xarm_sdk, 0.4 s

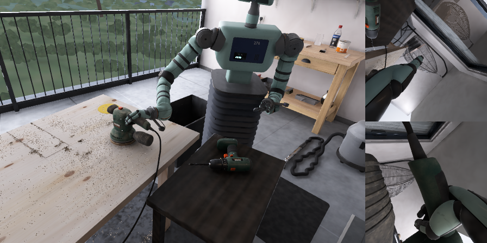R 525 -570 880, 41 -82 -40, 56 -12 82, 0, tips 14 26 102, 18 41 103, 5 36 99. L 417 38 1012, 37 -26 89, -70 56 45, 22, tips 47 -87 63, 22 -118 85, 4 -126 89. Camera 1412 -335 1434, -86 1 -51, -3 100 7
right.set_servo_cartesian([525.1, -569.7, 880.5, 116.0, 24.0, 38.1])
right.set_gripper_position(0)
right.move_thumb(13.7, 26.5, 102.0)
right.move_index(18.0, 40.7, 102.8)
right.move_middle(4.6, 36.4, 99.2)
left.set_servo_cartesian([416.6, 37.6, 1012.3, 26.8, 1.1, 51.9])
left.set_gripper_position(234)
left.move_thumb(46.8, -87.2, 62.7)
left.move_index(22.0, -117.9, 84.7)
left.move_middle(3.8, -126.0, 89.3)

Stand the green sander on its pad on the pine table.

right.set_servo_cartesian([524.9, -569.1, 880.7, 116.6, 24.2, 38.3])
right.set_gripper_position(447)
right.move_thumb(12.4, 2.3, 104.3)
right.move_index(19.1, 66.8, 105.7)
right.move_middle(6.6, 61.5, 105.0)
left.set_servo_cartesian([416.5, 38.0, 1012.5, 26.8, 1.1, 51.9])
left.set_gripper_position(236)
left.move_thumb(47.7, -87.2, 62.8)
left.move_index(22.2, -120.3, 81.3)
left.move_middle(3.8, -128.7, 85.7)
